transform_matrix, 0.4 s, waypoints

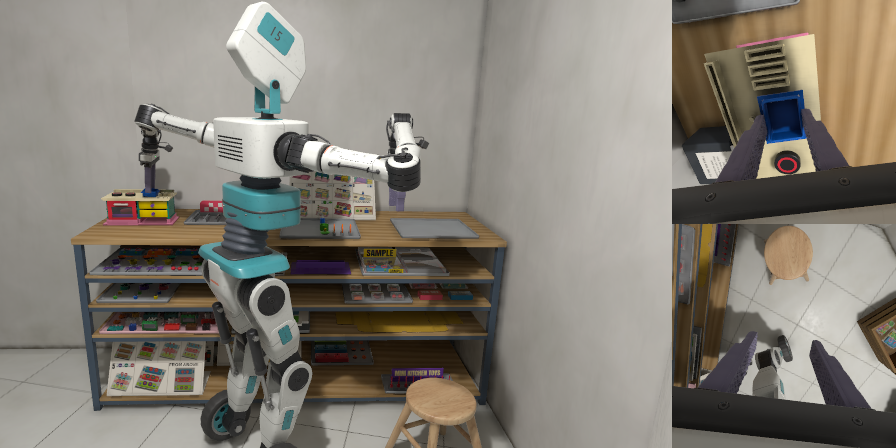R 352 -328 240, 0 0 -100, -48 -88 0, 70. L -83 770 160, -3 14 -99, -56 -82 -10, 47. Base. Camera -737 -1365 565, 61 75 -26, 78 -62 2
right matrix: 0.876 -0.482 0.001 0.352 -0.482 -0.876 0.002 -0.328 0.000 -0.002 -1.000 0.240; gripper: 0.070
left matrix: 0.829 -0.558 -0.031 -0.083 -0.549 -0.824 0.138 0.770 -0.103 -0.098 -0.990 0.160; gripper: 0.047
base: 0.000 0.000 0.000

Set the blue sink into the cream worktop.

left matrix: 0.830 -0.557 -0.031 -0.083 -0.548 -0.825 0.139 0.768 -0.103 -0.098 -0.990 0.155; gripper: 0.037
